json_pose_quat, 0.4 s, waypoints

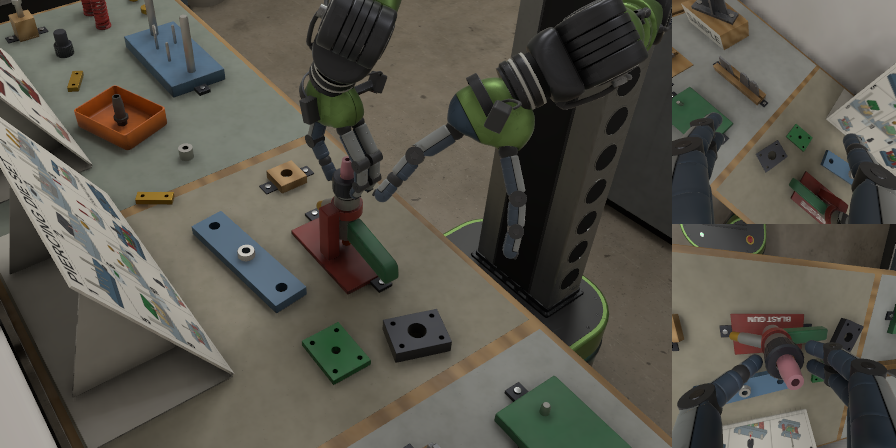R 582 166 139, -2 23 -97, -9 97 23, 47, tips 0 -32 145, 12 31 147, -12 32 146. L 612 391 252, 61 20 -77, 51 -84 19, 126, tips 0 75 145, 12 -74 147, -12 -74 147. Base. Camera 1070 819 823, -43 -59 -69, -81 59 0
{"right": {"position": [0.582, 0.166, 0.139], "rotation": [0.005, 0.045, -0.992, -0.116], "gripper": 0.047, "thumb": [0.000, -0.032, 0.145], "index": [0.012, 0.031, 0.147], "middle": [-0.012, 0.032, 0.146]}, "left": {"position": [0.612, 0.391, 0.252], "rotation": [0.000, -0.895, -0.285, -0.342], "gripper": 0.126, "thumb": [0.000, 0.075, 0.145], "index": [0.012, -0.074, 0.147], "middle": [-0.012, -0.074, 0.147]}, "base": [0.000, 0.000, 0.000]}

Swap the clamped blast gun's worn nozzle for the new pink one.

{"right": {"position": [0.583, 0.166, 0.140], "rotation": [0.061, 0.540, -0.834, -0.097], "gripper": 0.041, "thumb": [0.000, -0.028, 0.145], "index": [0.012, 0.026, 0.146], "middle": [-0.012, 0.028, 0.146]}}
